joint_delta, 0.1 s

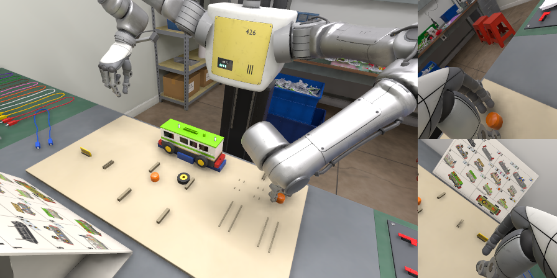R joints 117 89 -112 136 -113 58 -102, 471 -262 185, 0 0 -100, 100 0 0, 3, tips 16 37 134, 17 65 135, 7 47 80, -11 44 71. L joints 91 59 -114 93 -67 90 13, 485 309 37, -1 0 -100, 88 -47 -1, 37, tips 14 -24 134, 26 -77 135, 7 -77 135, -11 -43 71. Torso joints 650. Base. Camera 943 293 505, -73 -35 -59, -47 88 6

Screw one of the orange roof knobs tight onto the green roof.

R500500500500500500500501t500500500i500500500m500500500r500500500 L498499500500498498500499t500500500i500500500m500500499r500500500 B500500500
